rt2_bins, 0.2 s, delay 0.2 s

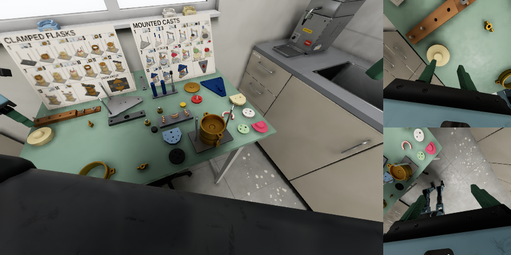R 395 -309 1233, 0 0 -100, 0 -100 0, 110. L 366 630 992, 0 0 -100, -25 -97 0, 52. Base. Head 8 54. Camera 170 10 1338, 58 8 -81, 14 -99 0

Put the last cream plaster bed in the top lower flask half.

0 128 128 128 128 128 128 0 128 131 115 128 128 128 135 128 128 128 128 128
